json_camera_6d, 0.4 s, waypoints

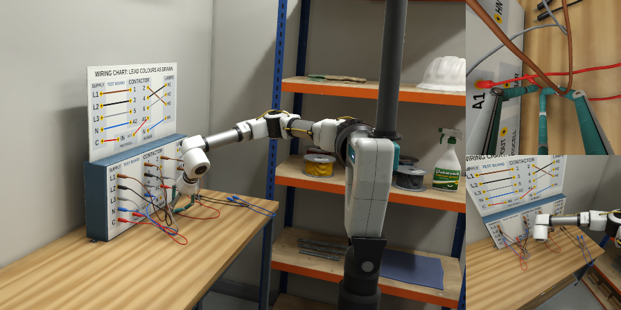R -230 222 1808, -35 67 66, 44 74 -51, 7, tips 0 -20 199, 4 0 197, -5 2 198. Base. Camera 1525, 5 -97 -24
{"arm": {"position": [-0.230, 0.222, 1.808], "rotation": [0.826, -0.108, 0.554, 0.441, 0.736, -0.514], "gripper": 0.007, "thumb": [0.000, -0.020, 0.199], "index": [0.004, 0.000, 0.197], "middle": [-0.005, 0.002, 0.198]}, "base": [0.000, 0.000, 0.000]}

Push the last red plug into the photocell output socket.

{"arm": {"position": [-0.234, 0.231, 1.765], "rotation": [0.439, -0.203, 0.875, 0.714, 0.671, -0.202], "gripper": 0.000, "thumb": [0.000, -0.020, 0.200], "index": [0.000, -0.001, 0.195], "middle": [0.000, 0.001, 0.196]}, "base": [0.000, 0.000, 0.000]}
